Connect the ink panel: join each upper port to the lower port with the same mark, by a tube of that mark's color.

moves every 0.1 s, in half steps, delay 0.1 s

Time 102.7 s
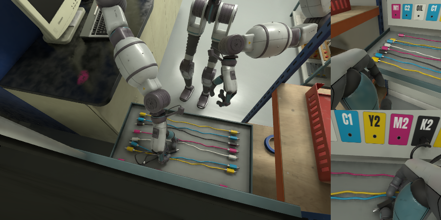C563 R498682290540589479452501413014t524534633i526582636m508554593e442584417 L551674351460589479454501589017t524468633i525416635m509445593e670631419

R509502510490498486500i500498499m500500499
R506508513487498483500t500504499i500495498m500500497
R503508510489498482500t500501500i500499500m500499500
R501504504492498488500m500500501
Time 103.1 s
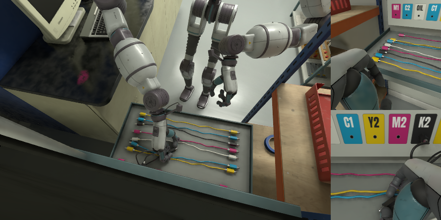C563 R499682291547585475453500412012t524535633i526580635m508554592e439589422 L551674351460589479454500589017t524468633i525416635m509445593e671631419

Ri500502501m500500502
hold
Ri500501500m500500501
hold
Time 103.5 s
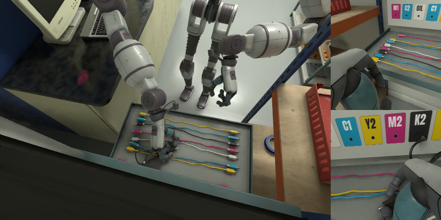C563 R500682292551581473453500412012t524536633i526581635m508554593e438592424 L551674351460589479454500589017t524468633i525416635m509445593e670631419

R500502500
R500504500
R502506499
R500506500m500501500
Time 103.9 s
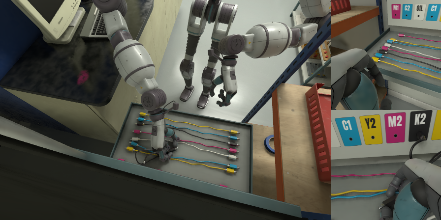C563 R500683292552581473453500412012t524535633i526582635m508554593e438592424 L551674351460589479454501589017t524468633i525416635m509445593e670631419

R500500500
hold
Ri499500500
hold
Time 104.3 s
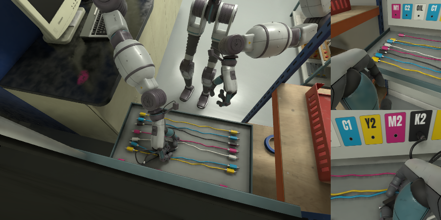C563 R500683292551581473453500412012t524536633i526582635m508555593e438592424 L551674351460589479454500589017t524468633i525416635m509445593e670631419

Rt499499501
hold
R502500499
R504496499502502501500i500499499m500500501
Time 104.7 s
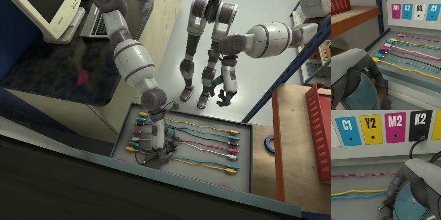C563 R500682292551581473453500412013t524535634i526582635m508555593e438592424 L551674351460589479454501589017t524468633i525416635m509445593e670631419

R510490497505504505500
R520486497510506508500m500499500
R529488500513506509500
R536494503513504509500t501500499i500500501
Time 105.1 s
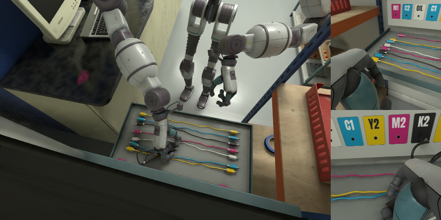C563 R502681292548584475450503413013t524535634i526581635m508554593e439590422 L551674351460589478453501589017t524468633i525416635m509445593e670631419

R534500503512504507500
R523504500
R511508501505500503500e513490486
R502506501
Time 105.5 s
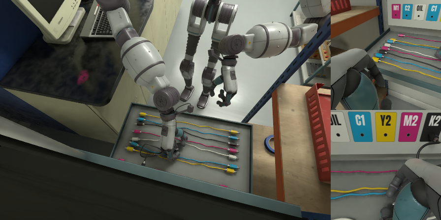C563 R508681292544588480448506415012t524535633i526581636m509554593e444588418 L551674351460589478453501589017t524468633i525416635m509445593e670631419

R500502500
Rm500501500
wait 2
R500504500
R501506502
R499510502
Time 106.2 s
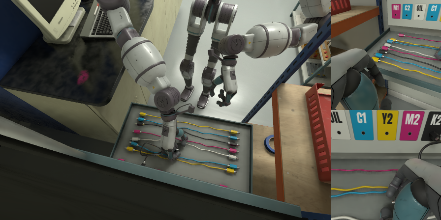C563 R508681292543588481448506415013t524535633i526581636m508555593e445586417 L551674351460589479454501589017t524468633i525416635m509445593e670631419

R500500500
hold
Rm500499500
hold
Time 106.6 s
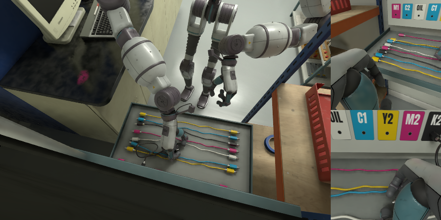C563 R508681293543588481449506415013t524535633i526581636m508555593e444587417 L551674351460589479454500589017t524468633i525416635m509445593e671631419

hold
hold
R492496500496498499500
R481492499491496498500m500500501
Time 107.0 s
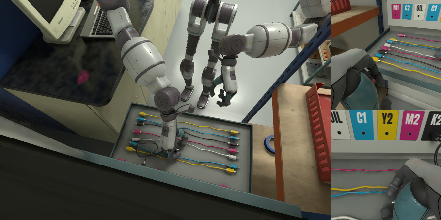C563 R508681293543588481449506414012t524535633i526581636m508554593e444587417 L551674351460589479454501589017t524468633i525416635m509445593e670631419

R466496497489492497500
R459504493490490494500m500501500
R462512496492490492500
R473516501492494492500
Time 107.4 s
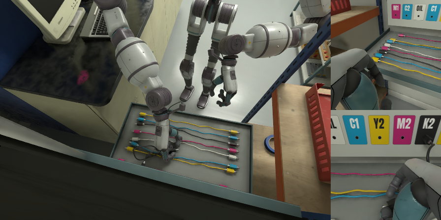C563 R501681291546585477454501411013t524535633i526581636m508554593e440588420 L551674351460589478454501589017t524468633i525416635m509445593e671631419

R489516505494498493500
R495514504
R499508502499500498500
Rm500499500
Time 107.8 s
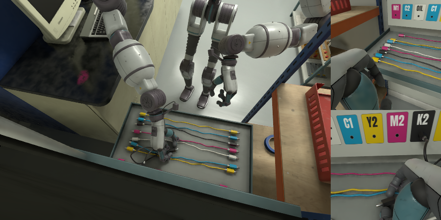C563 R499683292550583475455500411013t525535633i526581635m508555593e439591423 L551674351460589478454501589017t524468633i525416635m509445593e671631419

Rt499501501
Rt498501501
Ri500499500
R498508501t499504500i500495500
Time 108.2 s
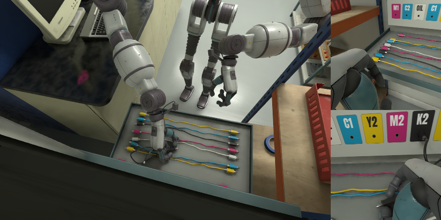C563 R499683292551583475455500410012t525535633i526581635m508554593e439591424 L551674351460589479454501589017t524468633i525416635m509445593e670631419

R496508499t499504500
Ri500495500
Rt499501499i500497499
Rt500511495i502488494m500501497
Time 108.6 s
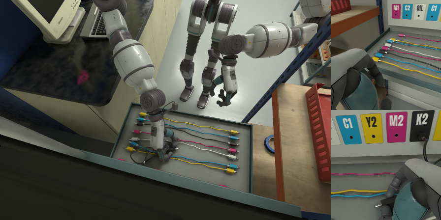C563 R499683292551583475455500411008t525538634i526578636m508554593e438591423 L551674351460589479454501589017t524468633i525416635m509445593e671631419

Rt501522489i504479488m500499496
R500506500t502525487i505477487m500500496
Rt502523488i502480489m500500496
Rt502523488m500500496
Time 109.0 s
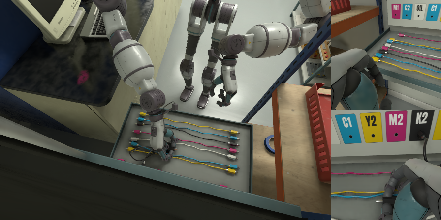C563 R499683292551583475455500411000t525542631i530571632m508554588e438591423 L551674351460589478454501589017t524468633i525416635m509445593e670631419

Ri503480489m500500496
Rt502524487i504479489m500500496
hold
Rt502525487i504478488m500500496
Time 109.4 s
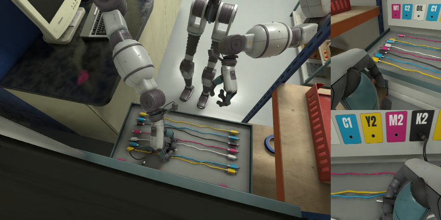C563 R499683292550583475455500411000t525543632i528571633m508554583e438591423 L551674351460589478454501589017t524468633i525416635m509445593e670631419

hold
hold
R503506503499508498500t503525486i505477487m500502499
R506504507498516494500e498536523
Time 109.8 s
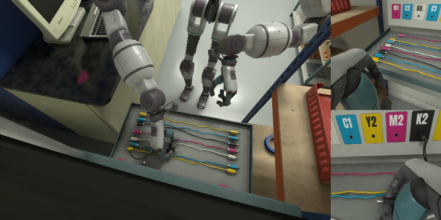C563 R499683292550583474455500411000t525543633i527571634m509554580e439591423 L551674351460589478454501589017t524468633i525416635m509445593e671631419

R506504507498514494500e500534521
Re501518510
hold
R502504501500502500500
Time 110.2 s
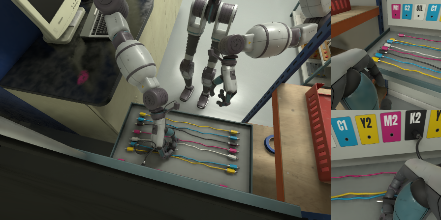C563 R499683292551581470448500414000t525543632i527571634m508556579e438596427 L551674351460589479454501589017t524468633i525416635m509445593e671631419

hold
hold
Rm500500499
Rt503521488i504480489m500499501
Rt501509495i502492496m500499506
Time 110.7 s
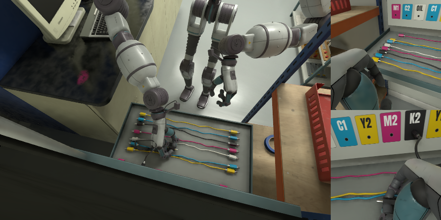C563 R499683292550581470448500415000t525543633i527571634m508556579e438597427 L551674351460589478454501589017t524468633i525416635m509445593e670631419

Rt499497500i499505501m500499509
Rt499495500i498508501
R502504499t499494501i498508501m500500508
Ri499506501m500500503
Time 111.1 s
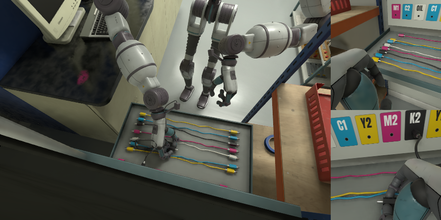C563 R499683292550581470448500415005t524540632i526577635m508555588e438597427 L551674351460589478453501589017t524468633i525416635m509445593e671631419

Rt499496502m500500504
hold
Rt499497501
hold
